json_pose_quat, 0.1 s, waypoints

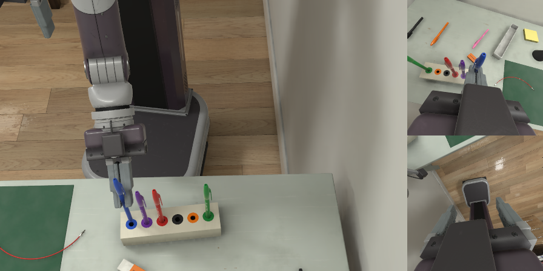R 347 -30 268, 0 0 -100, 0 -100 0, 94. L 580 191 119, 74 20 -64, 26 -97 0, 6. Camera 920 412 847, -55 -12 -83, -16 99 -4
{"right": {"position": [0.347, -0.030, 0.268], "rotation": [0.001, 1.000, 0.000, -0.001], "gripper": 0.094}, "left": {"position": [0.580, 0.191, 0.119], "rotation": [0.055, -0.898, -0.117, -0.420], "gripper": 0.006}}

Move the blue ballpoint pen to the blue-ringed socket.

{"left": {"position": [0.584, 0.192, 0.118], "rotation": [0.054, -0.900, -0.112, -0.418], "gripper": 0.000}}
